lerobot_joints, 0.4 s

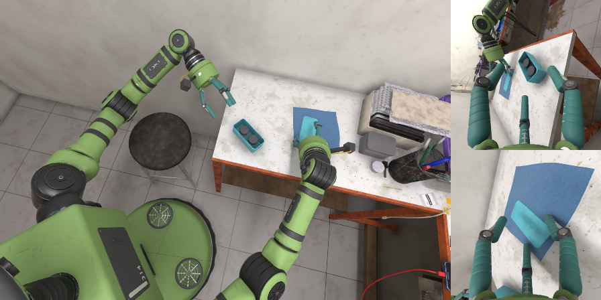R joints 73 1 -46 47 -128 56 23, 746 35 29, 61 48 -63, 29 -88 -38, 71. L joints 52 47 -19 73 -63 94 -92, 536 238 96, 11 -92 -37, -88 8 -46, 80. Torso joints 483. Camera 341 -47 679, 19 27 -94, 85 -53 2
{"right_j1.pos": 73.3, "right_j2.pos": 1.5, "right_j3.pos": -45.9, "right_j4.pos": 47.0, "right_j5.pos": -128.0, "right_j6.pos": 56.3, "right_j7.pos": 22.6, "right_grip.pos": 70, "left_j1.pos": 52.0, "left_j2.pos": 46.9, "left_j3.pos": -18.9, "left_j4.pos": 73.4, "left_j5.pos": -62.8, "left_j6.pos": 93.9, "left_j7.pos": -92.2, "left_grip.pos": 78, "t1.pos": 482.9}

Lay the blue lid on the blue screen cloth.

{"right_j1.pos": 73.8, "right_j2.pos": 1.8, "right_j3.pos": -45.8, "right_j4.pos": 47.6, "right_j5.pos": -127.8, "right_j6.pos": 57.2, "right_j7.pos": 23.0, "right_grip.pos": 74, "left_j1.pos": 52.0, "left_j2.pos": 46.9, "left_j3.pos": -18.9, "left_j4.pos": 73.4, "left_j5.pos": -62.8, "left_j6.pos": 93.8, "left_j7.pos": -92.2, "left_grip.pos": 78, "t1.pos": 482.8}
